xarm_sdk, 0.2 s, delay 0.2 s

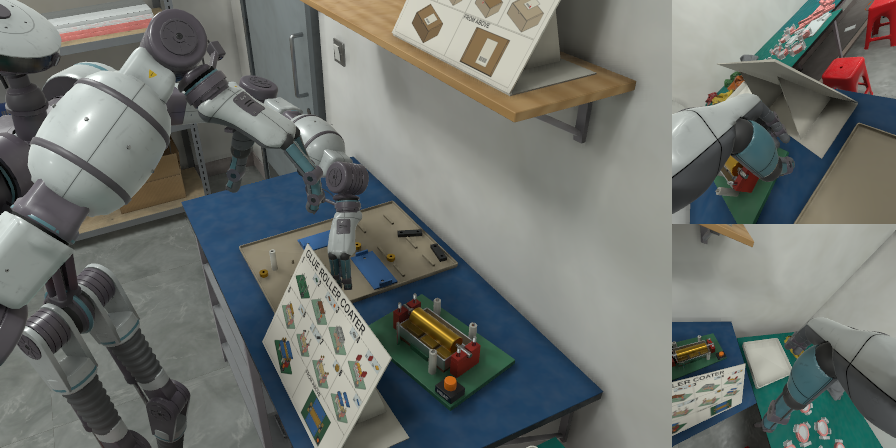R 637 -106 645, 0 1 -100, 100 0 0, 119, tips 21 -14 152, 30 130 154, 6 130 155. L 561 300 140, 2 -2 -100, -32 95 -2, 27, tips 21 -35 153, 30 -82 154, 5 -82 154. Base. Camera 1058 -808 1118, -34 76 -56, 92 38 -6
right.set_servo_cartesian([636.8, -105.5, 645.0, -179.8, -0.3, 90.0])
right.set_gripper_position(850)
right.move_thumb(21.3, -13.6, 151.9)
right.move_index(30.0, 129.6, 153.6)
right.move_middle(5.7, 130.2, 154.5)
left.set_servo_cartesian([560.9, 299.8, 140.0, -178.7, 0.8, -161.1])
left.set_gripper_position(194)
left.move_thumb(21.1, -34.5, 152.8)
left.move_index(30.1, -82.1, 154.5)
left.move_middle(5.5, -82.2, 154.0)
base.move(0.0, 0.0, 0.0)

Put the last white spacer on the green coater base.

right.set_servo_cartesian([636.8, -105.8, 645.5, -179.8, -0.3, 90.0])
left.set_servo_cartesian([448.4, 352.6, 138.8, -179.2, 0.4, -172.8])
left.set_gripper_position(199)
left.move_thumb(21.2, -34.6, 152.9)
left.move_index(30.0, -81.5, 154.5)
left.move_middle(5.7, -82.8, 153.9)
base.move(0.1, 0.0, 0.0)
